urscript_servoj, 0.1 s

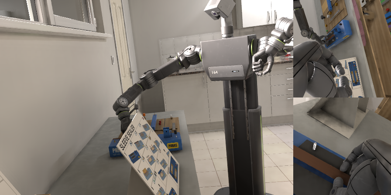R joints 47 56 -60 63 113 -54 -43, 546 -354 76, -17 27 -95, 84 55 0, 7, tips 15 25 91, 15 51 92, 6 37 57, -8 35 50, -18 34 46. L joints 120 76 -108 112 121 -65 -92, 473 269 367, 57 -2 -82, 33 92 21, 0, tips 15 -31 90, 16 -48 92, 5 -37 63, -9 -34 56, -18 -33 50. Torso joints 790. Base. Camera 1606 531 535, -79 -58 -18, -57 81 -13
servoj([0.8236, 0.9792, -1.0460, 1.0957, 1.9797, -0.9366, -0.7504]) # right
rq_move(234) # right
set_thumb([0.015, 0.025, 0.091]) # right
set_index([0.015, 0.051, 0.092]) # right
set_middle([0.006, 0.037, 0.057]) # right
set_ring([-0.008, 0.035, 0.050]) # right
set_little([-0.018, 0.034, 0.046]) # right
servoj([2.0951, 1.3290, -1.8769, 1.9592, 2.1127, -1.1295, -1.6027]) # left
rq_move(255) # left
set_thumb([0.015, -0.031, 0.090]) # left
set_index([0.016, -0.048, 0.092]) # left
set_middle([0.005, -0.037, 0.063]) # left
set_ring([-0.009, -0.034, 0.056]) # left
set_little([-0.018, -0.033, 0.050]) # left
set_torso([0.790])
set_base([0.000, 0.000, 0.0000])

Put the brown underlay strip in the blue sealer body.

servoj([0.8093, 0.9772, -1.0318, 1.0874, 2.0000, -0.9345, -0.7868]) # right
rq_move(255) # right
set_thumb([0.015, 0.028, 0.089]) # right
set_index([0.015, 0.048, 0.091]) # right
set_ring([-0.009, 0.035, 0.050]) # right
set_little([-0.018, 0.034, 0.045]) # right
rq_move(253) # left
set_thumb([0.014, -0.031, 0.090]) # left
set_index([0.015, -0.048, 0.092]) # left
set_ring([-0.008, -0.034, 0.055]) # left
set_base([0.000, 0.000, 0.0002])
